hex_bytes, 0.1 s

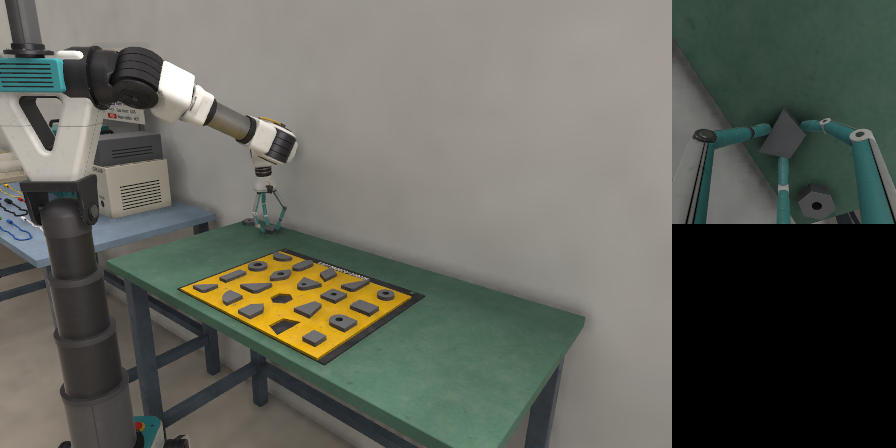R -245 556 1666, 6 100 6, -99 5 15, 50, tips 0 -28 199, 30 16 200, -29 16 200. Base. Camera 572, 0 31 95, 100 0 0

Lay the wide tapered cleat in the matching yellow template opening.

8008057F6800800800CF580086B7DB7757AB7D18897B07D0800800800
